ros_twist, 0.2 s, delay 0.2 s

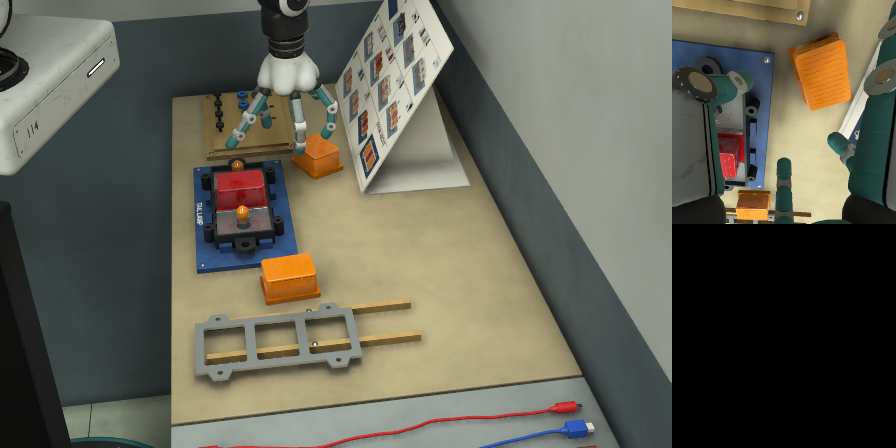R 363 412 97, 0 0 -100, 90 -43 0, 99, tips 0 -57 147, 112 -36 130, 34 47 147, -33 46 147, -112 -36 130. Base. Camera 802 -985 901, -21 80 -57, 97 23 -3

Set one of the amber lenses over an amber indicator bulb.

twist: {linear: {x: 0.023, y: 0.052, z: -0.072}, angular: {x: -0.02, y: -0.03, z: -0.24}}
gripper: {position: 0.099}
thumb: {thumb_x: 0.000, thumb_y: 0.000, thumb_z: 0.000}
index: {index_x: 0.000, index_y: 0.000, index_z: 0.000}
middle: {middle_x: 0.000, middle_y: 0.000, middle_z: 0.000}
ring: {ring_x: 0.000, ring_y: 0.000, ring_z: 0.000}
little: {little_x: 0.000, little_y: 0.000, little_z: 0.000}
cmd_vel: {linear: {x: 0.000, y: 0.000}, angular: {z: 0.00}}
